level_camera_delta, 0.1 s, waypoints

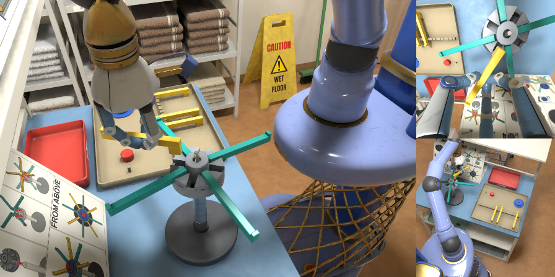R -114 335 382, 3 100 9, -25 9 -96, 7, tips 0 -18 146, 8 5 144, -4 5 146. Base. Camera 585, -1 66 75, 100 2 0

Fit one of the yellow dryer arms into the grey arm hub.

R500501499499500500493t500511495i494496496m507490494 B500500500
